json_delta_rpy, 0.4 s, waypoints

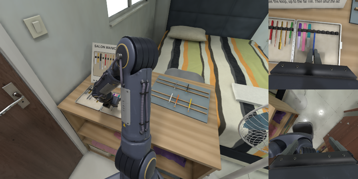R 240 -259 322, 0 0 -100, 0 -100 0, 110. L 78 580 44, 27 27 -92, 71 -70 0, 5. Base. Head 67 44. Camera 2 76 660, 28 66 -70, 92 -39 0

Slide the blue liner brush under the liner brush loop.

{"right": {"rotation": {"roll": 0.0, "pitch": 0.1, "yaw": 0.0}}, "left": {"position": {"x": -3.8, "y": 0.8, "z": -13.7}, "rotation": {"roll": 0.0, "pitch": 0.1, "yaw": 0.1}, "grip": 0.00}}
